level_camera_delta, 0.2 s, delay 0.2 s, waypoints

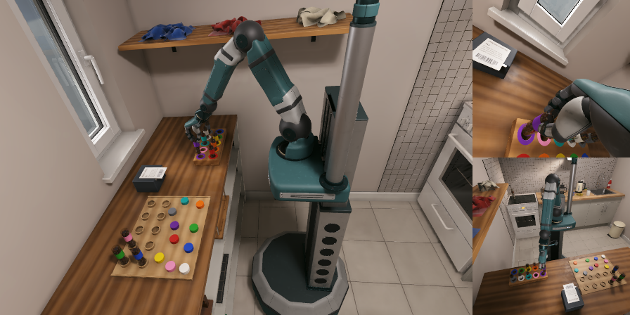R -275 710 1055, 0 100 0, -85 0 53, 20, tips 15 29 124, 21 64 125, 4 65 125. Base. Camera 870, -6 62 78, 100 10 0

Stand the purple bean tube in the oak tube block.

R504514512500502500485t501514496i499490497m500495498 B500500500
